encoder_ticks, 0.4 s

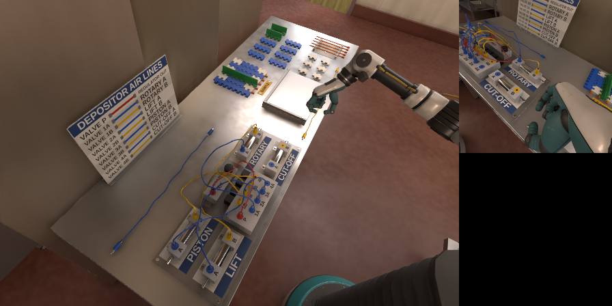R joints 23 67 61 92 -80 -20, 408 -606 1012, -12 39 -91, 99 4 -11, 11, tips 17 28 107, 17 65 108, 6 43 74, -10 40 66, -22 39 59. Torso joints 411. Base. Camera 629 145 1688, 8 -58 -81, -97 -23 7
2307,2815,2745,3094,1134,1816,11,17,28,107,17,65,108,6,43,74,-10,40,66,-22,39,59,411,0,0,2048

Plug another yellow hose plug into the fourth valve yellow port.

2042,2850,2933,2880,1449,2008,11,17,28,107,18,65,108,6,43,74,-10,40,67,-22,39,59,411,0,0,2048
